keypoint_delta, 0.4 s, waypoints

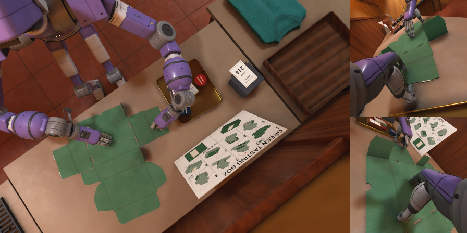R -364 1163 88, 2 100 -1, 96 -3 -29, 96, tips 16 -9 122, 21 106 124, 4 105 125, -13 107 122. L -66 1175 154, -8 99 -7, 74 11 66, 29, tips 16 -16 107, 16 -77 107, 6 -43 74, -10 -40 66. Base. Camera 1179, 0 99 15, 100 0 0

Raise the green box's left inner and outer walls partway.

R502511499495497504495503505t500502501i500500500m501506500r500500500 L490506494500500500500500500t500500500m500500500r500500500 B500500500
